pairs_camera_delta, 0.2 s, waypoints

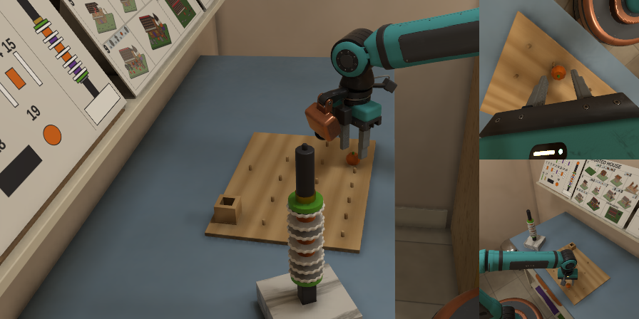R 252 -25 1340, 7 85 52, 58 39 -71, 45. Camera 1564, -7 -85 -52

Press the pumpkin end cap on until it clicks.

position x=+1 y=+15 z=+9 rotation rx=+0.0 ry=+0.0 rz=+0.1
